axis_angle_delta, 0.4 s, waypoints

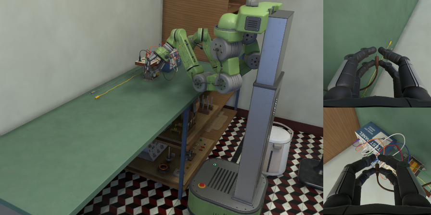R 485 -234 219, 68 -51 -52, -4 69 -72, 3, tips 18 -10 147, 18 9 147, -18 11 147, -18 -11 147. L 519 169 177, 47 49 -73, 58 46 68, 3, tips 18 9 147, 18 -9 146, -18 -11 147, -18 11 147. Base. Camera -296 1588 742, 41 -80 -44, -88 -47 3

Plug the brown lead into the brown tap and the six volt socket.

right position: 3.2 -2.2 3.2; rotation: 0.52 -0.33 -0.79 9.4; gripper: 0.3; thumb: 0.0 0.0 0.0; index: 0.0 0.0 0.0; middle: 0.0 -3.0 -1.7; ring: 0.0 3.1 -1.8
left position: 0.5 -3.7 0.8; rotation: -0.62 -0.77 0.15 18.5; gripper: 0.3; thumb: 0.0 0.0 -0.1; index: 0.0 0.0 0.0; middle: 0.0 2.6 -1.4; ring: 0.0 -2.5 -1.3
base: 0.0 0.0 0.0
